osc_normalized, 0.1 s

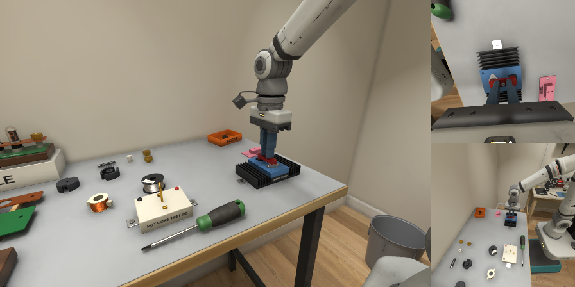R 449 -80 887, 0 0 -100, 97 -23 0, 15. Base. Camera 128 344 1107, 74 -57 -35, -62 -78 -3

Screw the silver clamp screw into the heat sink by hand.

[0.000, 0.000, 0.000, -0.004, -0.006, 0.327, 0.73, 0.000, 0.000, 0.000]
